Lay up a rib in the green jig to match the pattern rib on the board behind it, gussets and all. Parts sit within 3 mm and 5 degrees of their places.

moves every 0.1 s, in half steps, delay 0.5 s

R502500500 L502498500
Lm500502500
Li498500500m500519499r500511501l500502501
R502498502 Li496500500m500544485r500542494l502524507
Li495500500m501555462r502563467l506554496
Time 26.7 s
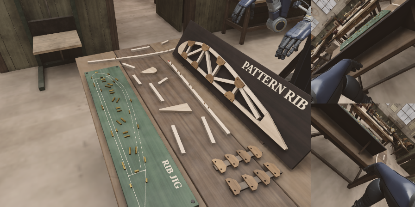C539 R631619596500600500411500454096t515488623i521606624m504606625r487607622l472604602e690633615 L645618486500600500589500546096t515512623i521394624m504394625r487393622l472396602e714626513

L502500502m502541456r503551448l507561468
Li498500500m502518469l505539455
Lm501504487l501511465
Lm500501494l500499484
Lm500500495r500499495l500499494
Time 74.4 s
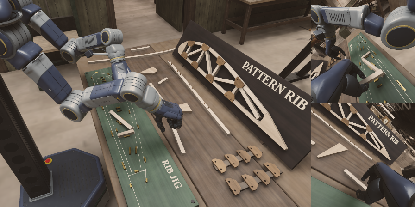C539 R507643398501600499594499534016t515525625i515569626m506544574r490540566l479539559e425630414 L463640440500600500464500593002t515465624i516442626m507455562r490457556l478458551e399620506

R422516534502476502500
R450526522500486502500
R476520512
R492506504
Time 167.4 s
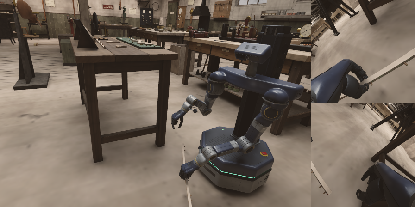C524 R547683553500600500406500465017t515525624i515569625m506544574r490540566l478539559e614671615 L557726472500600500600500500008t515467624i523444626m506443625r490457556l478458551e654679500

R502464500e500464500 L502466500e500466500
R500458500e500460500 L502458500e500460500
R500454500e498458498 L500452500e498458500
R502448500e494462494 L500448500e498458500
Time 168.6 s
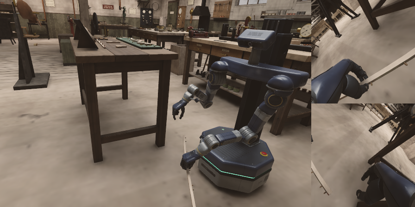C524 R547661553500600500406500465017t515525624i515569625m506544574r490540566l478539559e613653614 L557704472500600500600500500008t515467624i523444626m506443625r490457556l478458551e653660500

R502458500e500458500 L502456500e500458500
R502458500e500458500 L502458500e500458500
R502456500e498460500 L502456500e498458500
R500458500e498460500 L500458500e498460500
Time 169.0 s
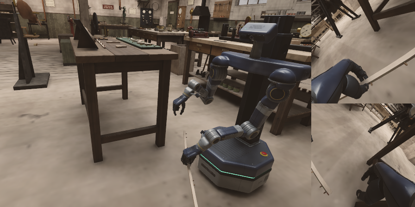C524 R547653553500600500406500465017t515525624i515569625m506544574r490540566l478539559e613643614 L557696472500600500600500500008t515467624i523444626m506443625r490457556l478458551e653651500

R500458500e500460500 L500458500e498460500
R502460498e502460500 L502460500e500458500
R502460498e502458500 L502460500e500458500
R502456500e500458500 L500456498e498458500
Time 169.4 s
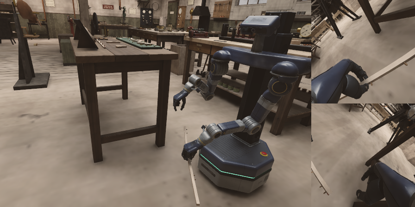C524 R547643553500600500406500465017t515525624i515569625m506544574r490540566l478539559e613634614 L557686472500600500600500500008t515467624i523444626m506443625r490457556l478458551e653642500

R502456500e500458500 L500456498e498458500
R502458500e500458500 L500458500e500458500
R500456500e498460500 L502456500e500458500
R500456500e498458500 L502456500e500458500
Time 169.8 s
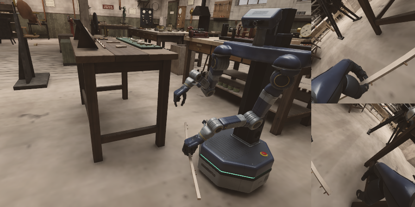C524 R547635553500600500406500465017t515525624i515569625m506544574r490540566l478539559e613625614 L557678472500600500600500500008t515467624i523444626m506443625r490457556l478458551e653633500

R502456500e500458500 L502456500e500458500
R502458500e502458500 L502458500e498458500
R502458500e500458500 L500458500e498458500
R502460500e502458502 L500460500e498458500
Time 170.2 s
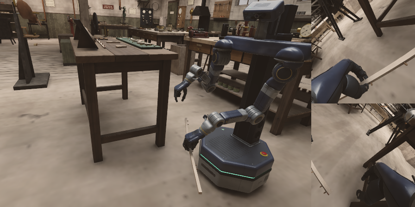C524 R547625553500600500406500465017t515525624i515569625m506544574r490540566l478539559e613616614 L557668472500600500600500500008t515467624i523444626m506443625r490457556l478458551e653624500

R502458500e500458500 L502458500e500458500
R502458500e500458500 L502456500e500458500
R502454498e498460498 L502454500e498458500
R502456500e498460500 L500456500e498458500
